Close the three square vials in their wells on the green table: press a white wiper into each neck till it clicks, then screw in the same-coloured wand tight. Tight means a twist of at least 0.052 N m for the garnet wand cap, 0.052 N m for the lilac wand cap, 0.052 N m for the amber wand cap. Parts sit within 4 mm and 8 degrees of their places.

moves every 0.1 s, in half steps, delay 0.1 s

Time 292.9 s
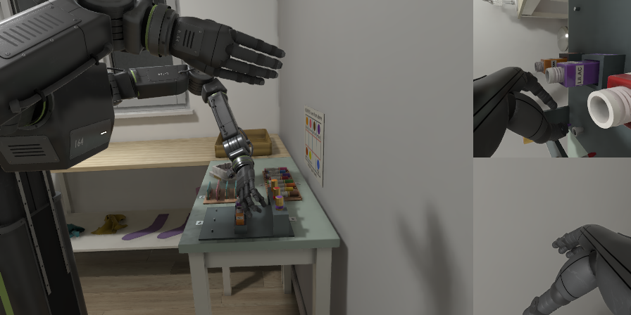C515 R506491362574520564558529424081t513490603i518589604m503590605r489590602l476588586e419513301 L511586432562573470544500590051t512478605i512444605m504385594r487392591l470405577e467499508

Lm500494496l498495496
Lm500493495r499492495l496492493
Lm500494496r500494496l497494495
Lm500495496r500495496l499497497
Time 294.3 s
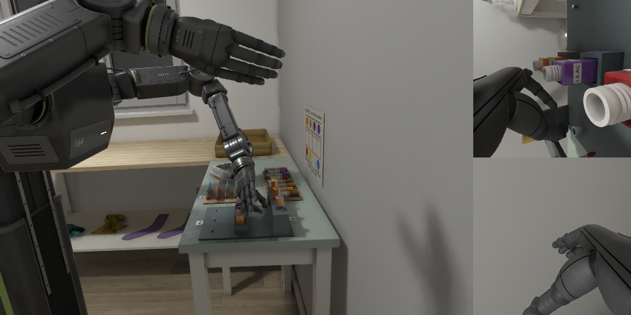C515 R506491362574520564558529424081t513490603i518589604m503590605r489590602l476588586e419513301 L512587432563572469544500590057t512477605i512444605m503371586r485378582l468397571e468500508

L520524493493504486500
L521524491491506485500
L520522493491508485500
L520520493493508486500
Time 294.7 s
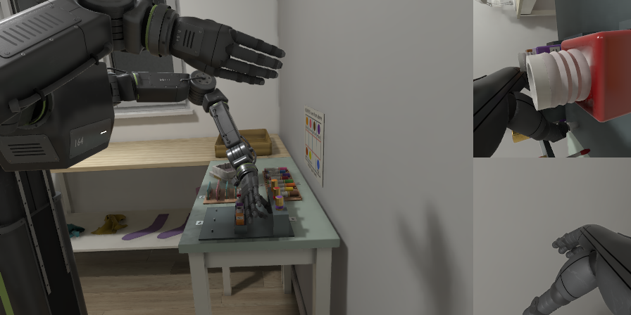C515 R506491362574520564558529424081t513490603i518589604m503590605r489590602l476588586e419513301 L515591430567566465546500589057t512477605i512444605m503371586r485378582l468397571e467508509

L518516495495508488500e501534490
L516514497495506490500
L510508499
R498498502
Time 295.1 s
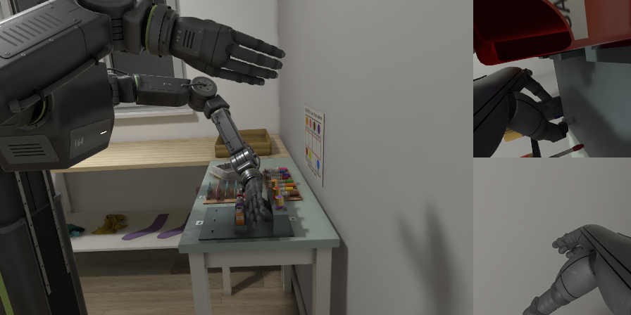C515 R506491362574520564558529424081t513490603i518589604m503590605r489590602l476588586e419513301 L519593429569560460550500587057t512477605i512444605m503371586r485378582l468397571e467513507

hold
hold
L502502500498500496500t501501500r500500499l500500501
L508506500498502496500t501502500
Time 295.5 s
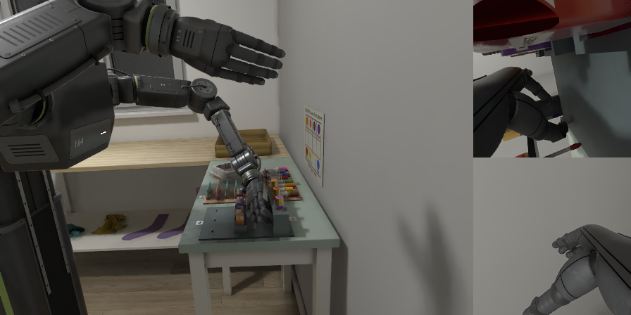C515 R506491362574520564558529424081t513490603i518589604m503590605r489590602l476588586e419513301 L519594429569560460550500586057t512477605i512444605m503371586r485378582l468397571e467514507

L512508501496502494500l499500500
L514508501496504494500r500501501l500500499
L512506501t500502500r500500501e500520492
L510506503498502496500l500499499
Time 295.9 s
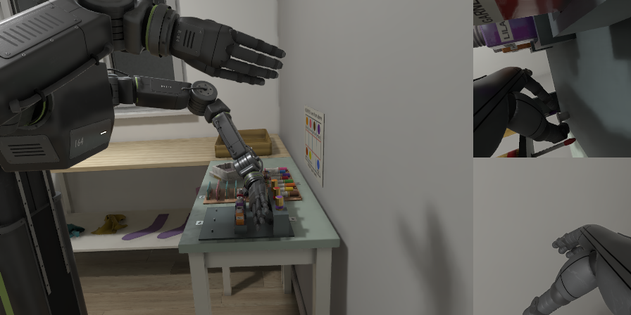C515 R506491362574520564558529424081t513490603i518589604m503590605r489590602l476588586e419513301 L521595429571557458551500586059t513479605i512444605m503371586r485379582l468398573e467516506

Lt500502500l500500499
Lr500500499
Lt500502500l500500499
hold
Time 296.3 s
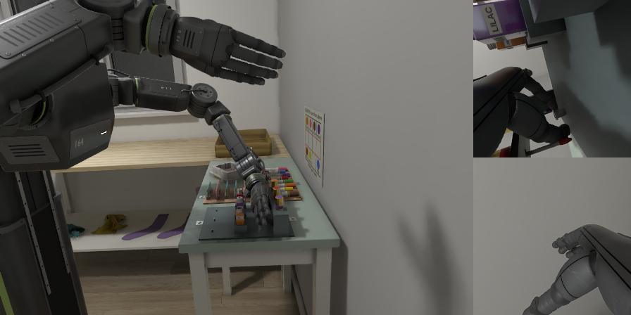C515 R506491362574520564558529424081t513490603i518589604m503590605r489590602l476588586e419513301 L522596429571556457552500585061t513481605i512444605m503371586r485379582l468398573e467518506

Lr500501501l499500500
Lr500500501l500500501
Lt500502500
Lt501497500r500500501l500499499
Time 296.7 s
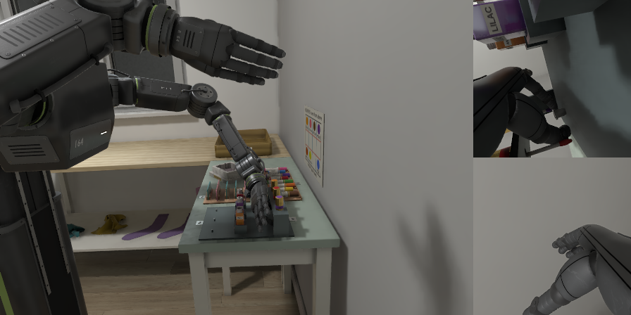C515 R506491362574520564558529424081t513490603i518589604m503590605r489590602l476588586e419513301 L522596429571556457552500585062t513482605i512444605m503371586r485379582l468397572e467518506

L498498500r500500499l500500499
Lt502497500l500500499
Lt501497500
Lt501497500r500499499
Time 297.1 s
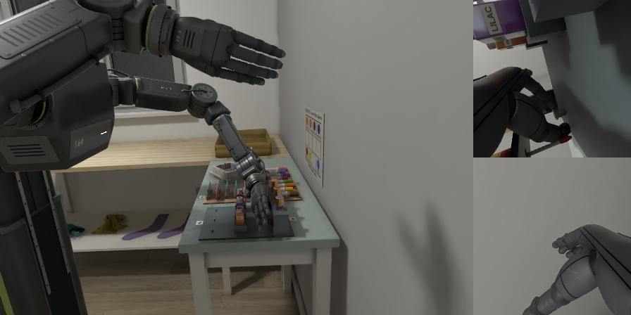C515 R506491362574520564558529424081t513490603i518589604m503590605r489590602l476588586e419513301 L522596429571556457552500585060t515480605i512444605m503371586r486380584l468397572e467518506

Lt501497500r500499499l500500501
Lt501497500
Lt500497500l501500500
Lt499497500l500500499
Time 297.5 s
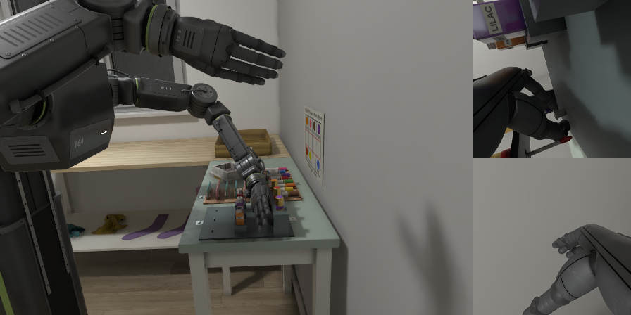C515 R506491362574520564558529424081t513490603i518589604m503590605r489590602l476588586e419513301 L522596429571556457552500585056t516476605i512444605m503371586r486379584l468397572e467518506

Lt499497500l500500499
Lt499497500
Lt499497500l500500501
Lt499497500
Lt499501500l500500501
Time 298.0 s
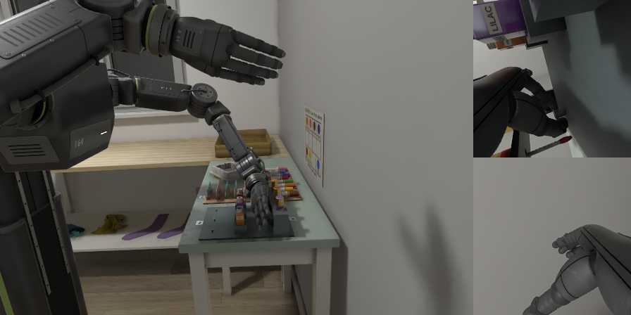C515 R506491362574520564558529424081t513490603i518589604m503590605r489590602l476588586e419513301 L522596429571556457552500585053t514472605i512444605m503371586r486379584l468397572e467518506

Ll500500499
Lt499501500
Lt499497500
Ll500500499
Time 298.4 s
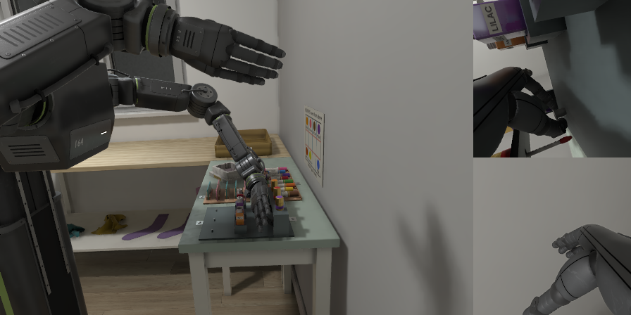C515 R506491362574520564558529424081t513490603i518589604m503590605r489590602l476588586e419513301 L522596429571556457552500585053t513473605i512444605m503371586r486379584l468398573e467518506

hold
Lt500499500l500500499
Lt500501500l500500499
hold
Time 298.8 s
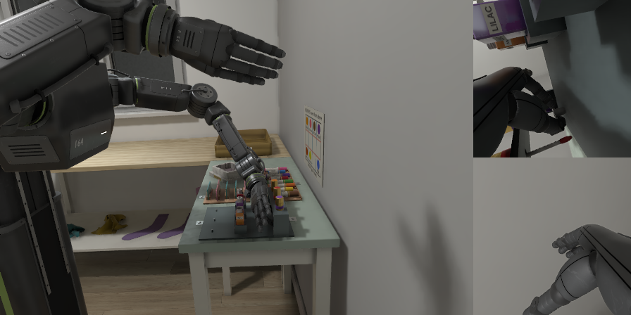C515 R506491362574520564558529424081t513490603i518589604m503590605r489590602l476588586e419513301 L522596429571556457552500585050t513470605i512444605m503371586r486379584l469399575e467518506

Ll500499500
Lt500501500
hold
hold
Lt500499500r500499499l499499499
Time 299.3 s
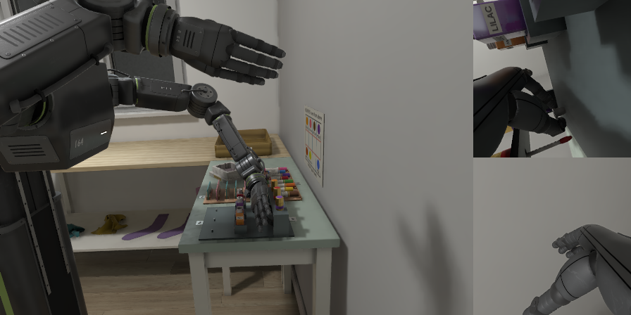C515 R506491362574520564558529424081t513490603i518589604m503590605r489590602l476588586e419513301 L522596429571556457552500585051t513470605i512444605m503371586r486379583l469399574e467518506

Lt500498500
hold
Lt500499500r500499499l500499499
hold
Lt500501500r500499499l500499499
Lr500499499l500499499
Lt500502500
Li502503500r500499499
Lr500499499l500499499
hold
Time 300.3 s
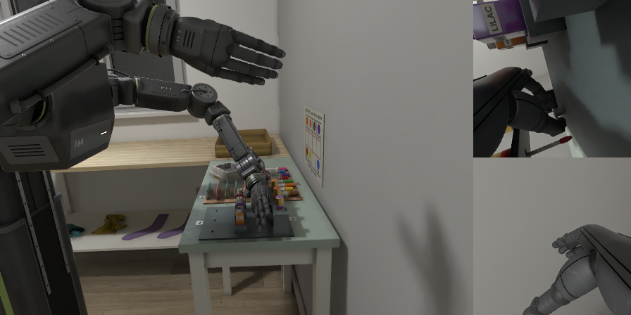C515 R506491362574520564558529424081t513490603i518589604m503590605r489590602l476588586e419513301 L522596429571556457552500585051t513471605i513445605m503371586r485377581l468397573e467518506

Li501502500r500499499
Lr500499499l499499499
Li501501500
Lr500499499
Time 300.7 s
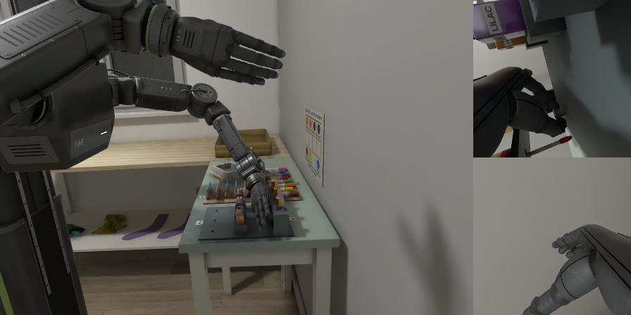C515 R506491362574520564558529424081t513490603i518589604m503590605r489590602l476588586e419513301 L522596429571556457552500585050t513472605i515447606m503371586r485376580l468396572e467518506

Lr500499499l500499499
Li501500500
Lr500499499l500499499
hold
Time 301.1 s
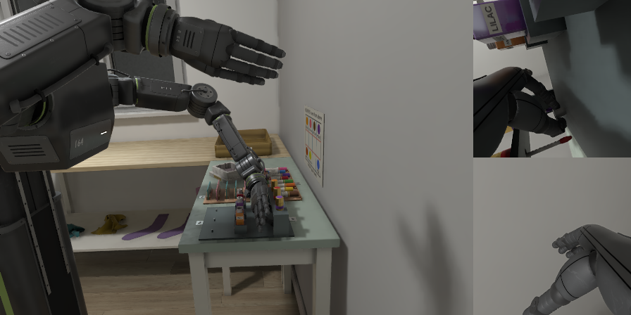C515 R506491362574520564558529424081t513490603i518589604m503590605r489590602l476588586e419513301 L522596429571556457552500585050t513472605i516447606m503371586r485375579l468396571e467518506

Li501500500
Ll500499499
hold
Lt501503500i501502500
Ll499499499
Lt500503500
Lt500494499i500502500
Lt501493499l500499499
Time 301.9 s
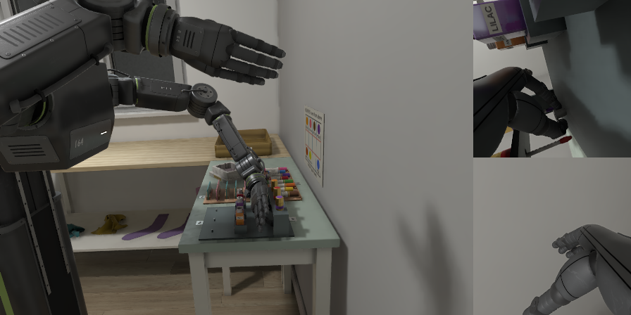C515 R506491362574520564558529424081t513490603i518589604m503590605r489590602l476588586e419513301 L522596429571556457552500585051t514474605i518449606m503371586r485375578l467394569e467518506

Lt501493499i500502500
Lt501495499
Lt501494499
Lt501493499i500503499
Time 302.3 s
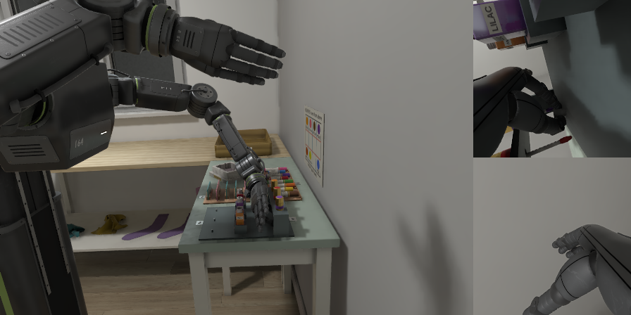C515 R506491362574520564558529424081t513490603i518589604m503590605r489590602l476588586e419513301 L522596429571556457552500585046t514469604i518449606m503371586r485375578l467394568e467518506

Li500504499
Lt500495499
Lt499498500
hold
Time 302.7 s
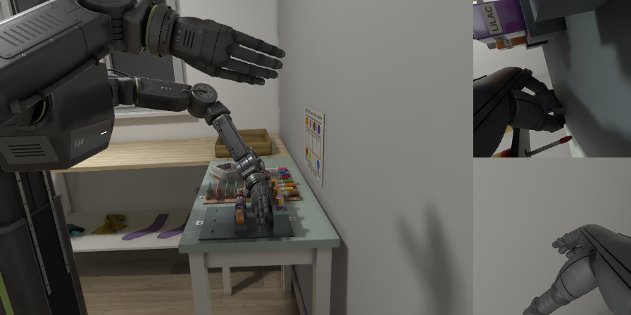C515 R506491362574520564558529424081t513490603i518589604m503590605r489590602l476588586e419513301 L522596429571556457552500585045t514467604i518449606m503371586r485375578l467394568e467518506

hold
L490494501500498502500
L482488501502498504500
L474480503506496508500
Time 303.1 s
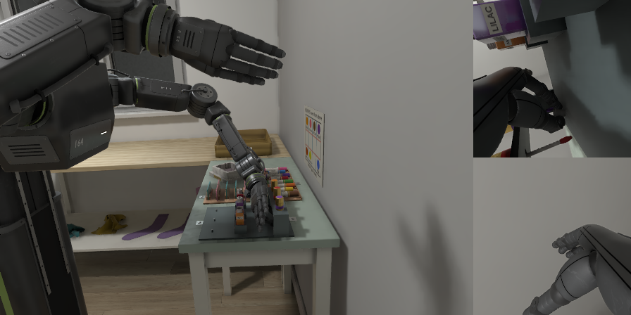C515 R506491362574520564558529424081t513490603i518589604m503590605r489590602l476588586e419513301 L522596429571556457552500585045t512468605i518450606m503371586r485375578l467394568e467518506

L470476504507494512500t498503500
L465472508509490517500t497503500
L463468512511490519500t497503500
L459464514511490521500t497503500
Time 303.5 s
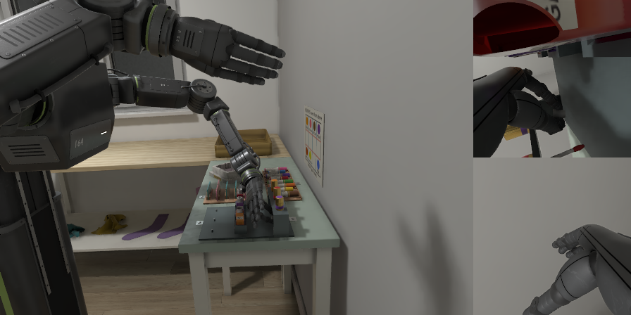C515 R506491362574520564558529424081t513490603i518589604m503590605r489590602l476588586e419513301 L518593429569561461549500587047t511471605i518451606m503371586r485375578l467394568e467514509

L457458516511490523500t498503500i500502499
L449452513505486516500t499503500
L440446505498482506500t501500501
L442452501494480498500t502499500
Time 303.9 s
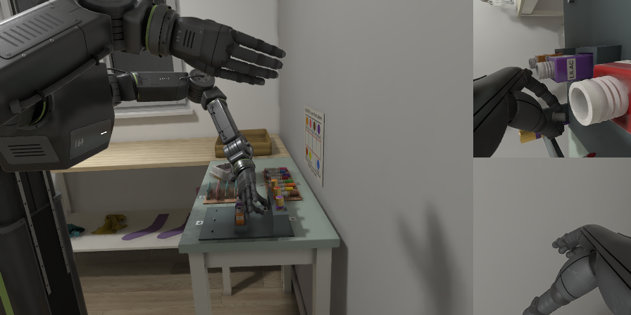C515 R506491362574520564558529424081t513490603i518589604m503590605r489590602l476588586e419513301 L512588431564570468545500590049t508474605i518453605m503371586r485375578l467394568e466505512

L460468502494484496500
Lt501500500
hold
Lt501500500
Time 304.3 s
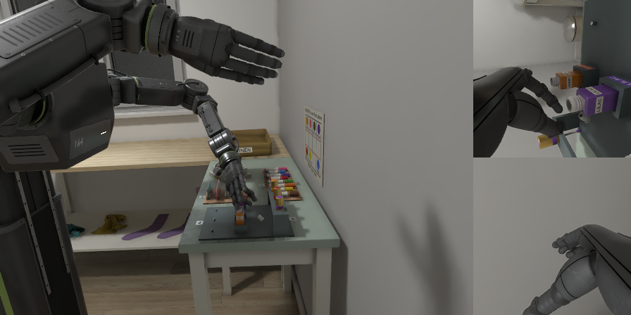C515 R506491362574520564558529424081t513490603i518589604m503590605r489590602l476588586e419513301 L504581432567569473535502594048t510473605i518454605m503371586r485375578l467394568e458514524

L498498500
hold
hold
hold
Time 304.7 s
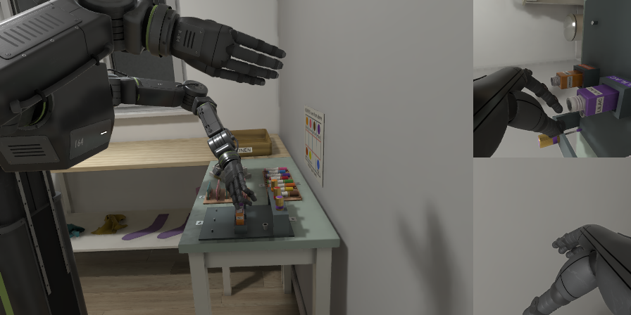C515 R506491362574520564558529424081t513490603i518589604m503590605r489590602l476588586e419513301 L504581432567569474535502594048t510473605i518454605m503371586r485375578l467394568e457515524

L502500496502500506500t502496500i497499501m499533519r501529522l505524518
L509500490505498512500t502503499i496493501m500574511r504570518l512559515
L511500487507498516500t502507499i496490500m502587478r506587487l515570486
L515500487509496519500t501507499i497491500m502560459r505563460l511550467
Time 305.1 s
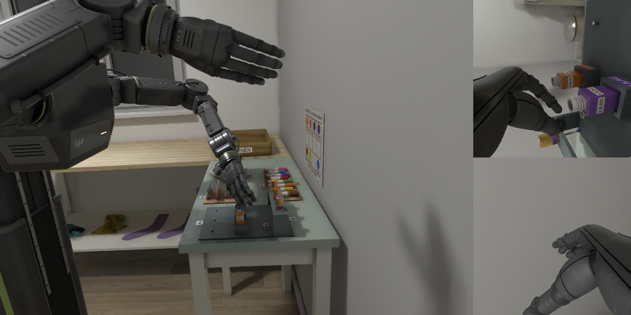C515 R506491362574520564558529424081t513490603i518589604m503590605r489590602l476588586e419513301 L505581431565571474535503594031t512472605i516452605m503404604r486404599l472418586e459513523

L513500487509496519500t500503499m502522465
L515498489509496519500
L515500487509496519500t500501500r500501494l500501495
L517498489509496519500t500501500l500500498
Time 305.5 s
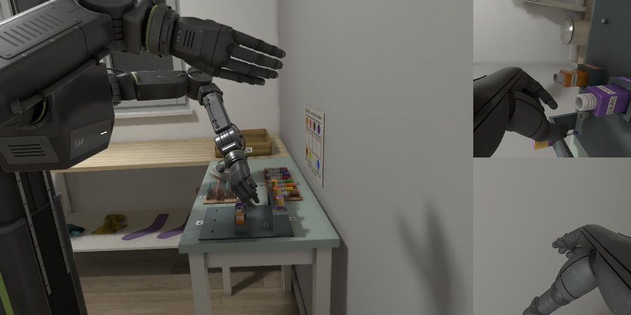C515 R506491362574520564558529424081t513490603i518589604m503590605r489590602l476588586e419513301 L507582429558578478533502594011t513477604i513444605m505463564r491466560l483467553e465502514

L519498489509496519500m500500499e526426401
L519496491509496517500r500500498l500500499e517444417
L510496495507496512500l500500499
L504498498
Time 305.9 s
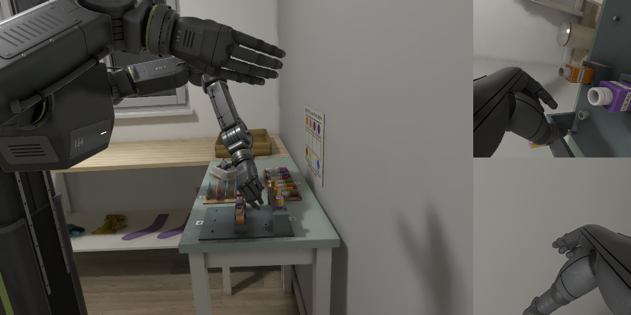C515 R506491362574520564558529424081t513490603i518589604m503590605r489590602l476588586e419513301 L510582427551585483531501595012t513478604i513443605m505463563r491467558l482468551e469490499

hold
Lr500499499
hold
hold
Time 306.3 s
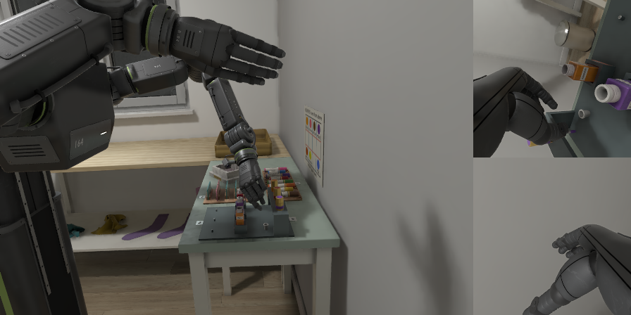C515 R506491362574520564558529424081t513490603i518589604m503590605r489590602l476588586e420513301 L511582427548587485529500596012t513478604i513443605m505463562r491467556l482468550e470488496

L500512496
L504524492
L509538488498500498500
L511546487
L509550488
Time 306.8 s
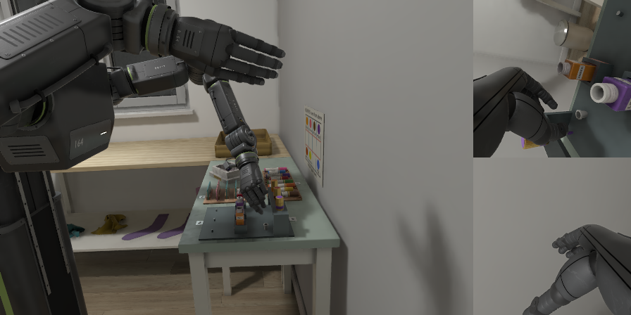C515 R506491362574520564558529424081t513490603i518589604m503590605r489590602l476588586e419513301 L511585426548586485529500596012t513478604i513443605m505463562r491466556l482468550e471491495

L506550492
L502542496
L500532498
L498520500
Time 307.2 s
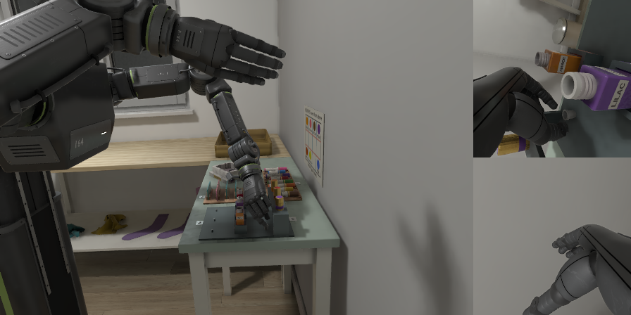C515 R506491362574520564558529424081t513490603i518589604m503590605r489590602l476588586e419513301 L513593424549586485529500596012t513478604i513443605m505463562r491466556l482468550e472499493

L498510502500500498500
hold
hold
hold
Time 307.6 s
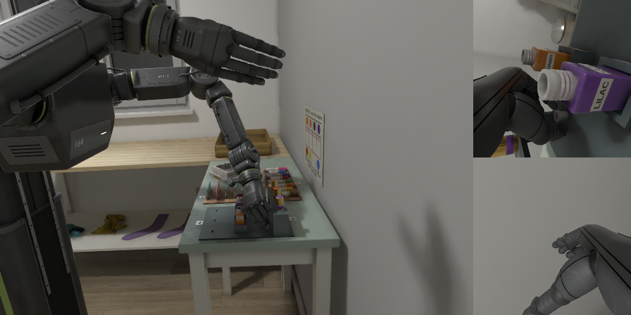C515 R506491362574520564558529424081t513490603i518589604m503590605r489590602l476588586e419513301 L513595424549586485529500596012t513478604i513443605m505463562r491466556l482468550e472502493

Lt500498500i500503500
Lt500496500i500505500
Lt500496500i500505500
Lt500496500i500505500
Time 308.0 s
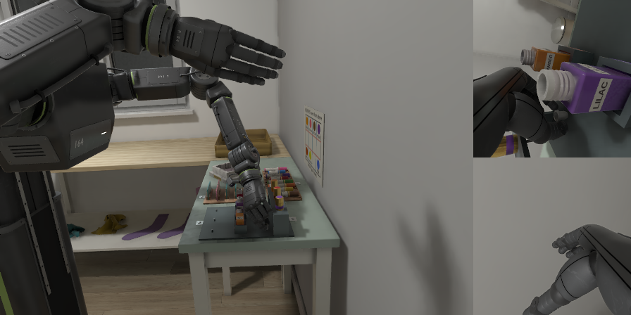C515 R506491362574520564558529424081t513490603i518589604m503590605r489590602l476588586e419513301 L513595424549586485530500596009t513476604i513447605m505463562r491466556l482468550e472502493

Lt500496500i501505500
Li501505500
Lt500499500
Lt500498499i500503499m500500499r500500499l500500499
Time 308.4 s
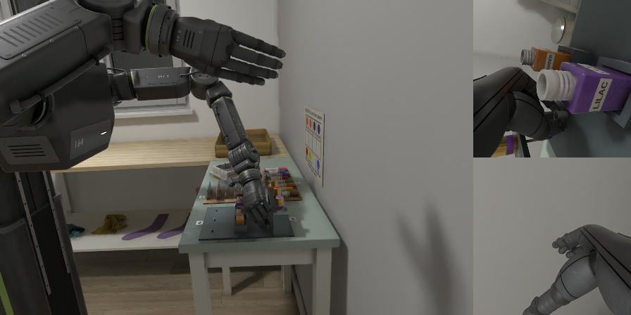C515 R506491362574520564558529424081t513490603i518589604m503590605r489590602l476588586e419513301 L513595424549586485530500596004t513473605i513451606m505463562r491466556l482468550e472502493

Lm500500498r500500498
Li500501499l500499498
hold
hold
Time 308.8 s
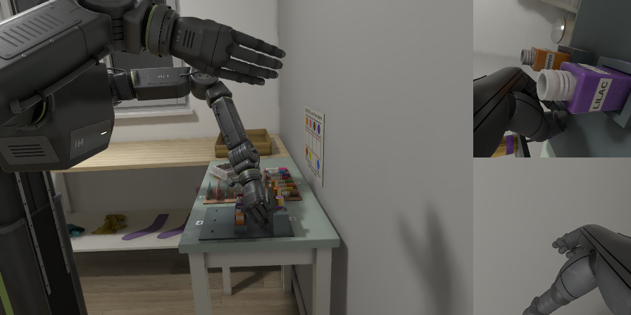C515 R506491362574520564558529424081t513490603i518589604m503590605r489590602l476588586e419513301 L513595424549586485530500596004t513473604i513451605m505463561r492466554l482467549e472502493

hold
L496484502
L496466502
L494438502
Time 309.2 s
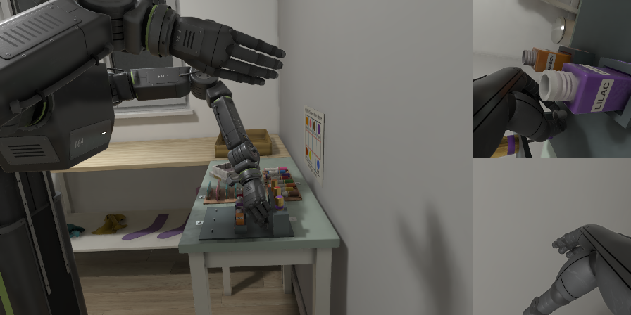C515 R506491362574520564558529424081t513490603i518589604m503590605r489590602l476588586e419513301 L513594424549586485530500596004t513473604i513451605m505463561r492466554l482467548e472502494

L490416501500496500500
L476404501498482500500
L456408498498468500500
L430432496500460500500
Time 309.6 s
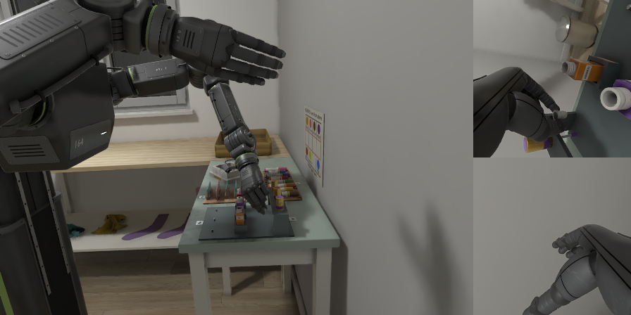C515 R506491362574520564558529424081t513490603i518589604m503590605r489590602l476588586e419513301 L512584424550586486527500596004t513473604i513451605m505463561r492466554l482467548e471493496

L416460499500456500500
L424486504500464498500
L442500505498472498500
L466506502498484498500
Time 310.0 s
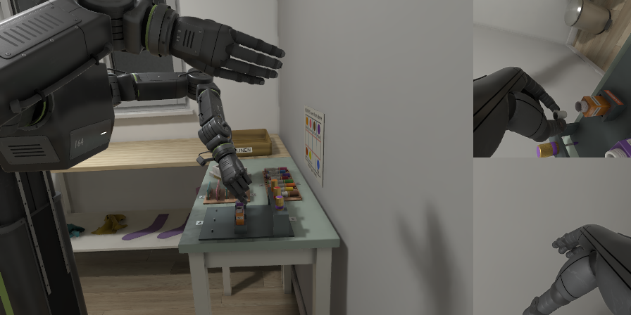C515 R506491362574520564558529424081t513490603i518589604m503590605r489590602l476588586e419513301 L499576423551586498504500600004t513473604i513451605m505463561r492466554l482467548e466504512

L482504501
hold
hold
hold
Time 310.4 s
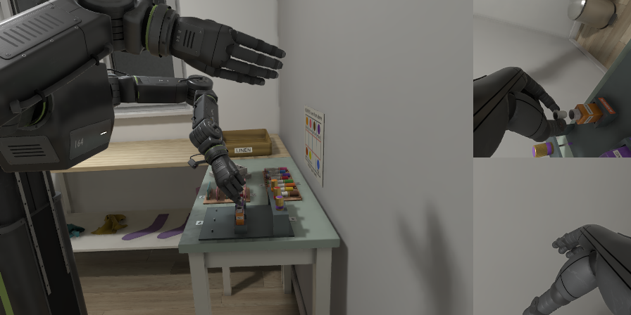C515 R506491362574520564558529424081t513490603i518589604m503590605r489590602l476588586e420513301 L496577423552586500499500600004t513473604i513451605m505463561r492466554l482467548e464510515

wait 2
L498500502t501498500m500500499r500500499
L498502502
hold
Li500502500
hold
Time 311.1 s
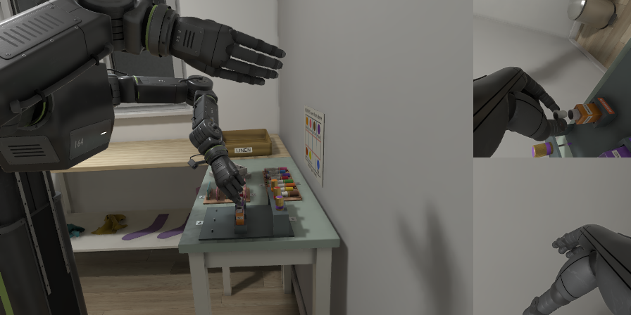C515 R506491362574520564558529424081t513490603i518589604m503590605r489590602l476588586e420513301 L496577423552586500499500600004t513473604i513451605m505463560r492466553l482467548e464511515

hold
Lt500497499i500503499
hold
L498500502504500500500
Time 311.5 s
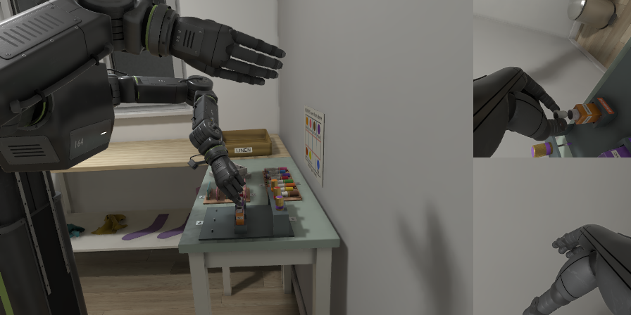C515 R506491362574520564558529424081t513490603i518589604m503590605r489590602l476588586e420513301 L496577423551586500499500600004t513473604i513451606m505463560r492466553l482467548e464511515

L498502502508500500500
L498506500512500499500
L498508498514500499500
L498512498512500499500
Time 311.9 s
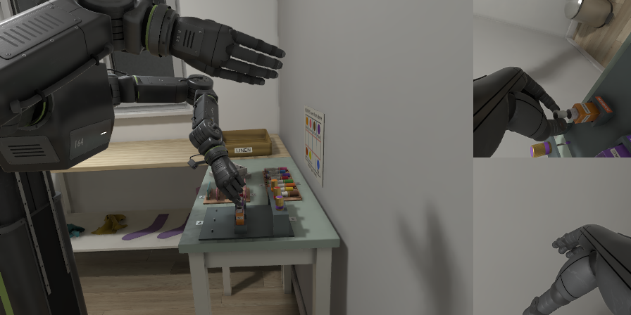C515 R506491362574520564558529424081t513490603i518589604m503590605r489590602l476588586e420513301 L496578424551586503499497600003t513473604i513451606m505463560r492466553l482467548e465510513

L498512500510500501500
L498514500
L498512502
hold
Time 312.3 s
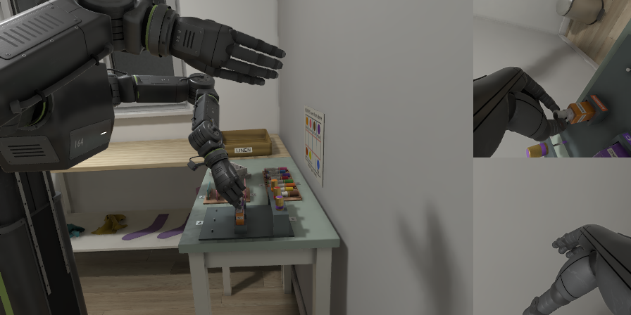C515 R506491362574520564558529424081t513490603i518589604m503590605r489590602l476588586e420513301 L496580423552585508499491600003t513473604i513451606m505463560r492466553l482467548e466509510

L498504502
hold
hold
Lt500499500i500501500
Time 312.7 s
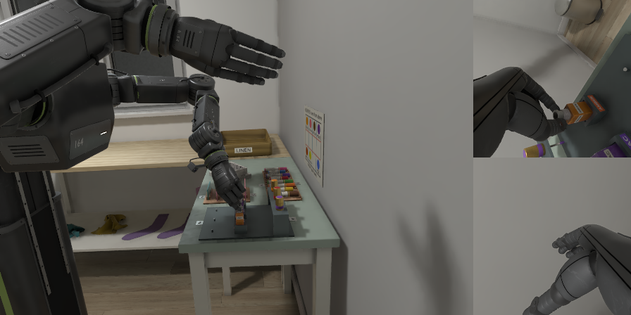C515 R506491362574520564558529424081t513490603i518589604m503590605r489590602l476588586e420513301 L496581423551585509499491600003t513473604i513451606m505463560r492466553l482467548e466510510

Lt501500500i500501500
Lt500501500i500499500
Lt500502500i500498500
Lt500502500i500497500
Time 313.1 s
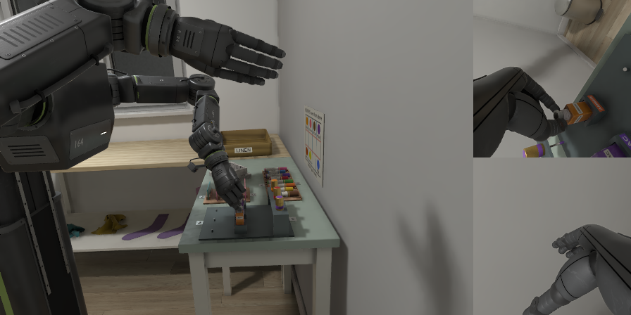C515 R506491362574520564558529424081t513490603i518589604m503590605r489590602l476588586e420513301 L496581423551585509499491600005t513474604i513451606m505463560r492466553l482467548e466510510

Lt500503500i500497500
Lt500504500i500494500m500500501r500500501l500500501
Lt500502500m500500502r500500502
hold
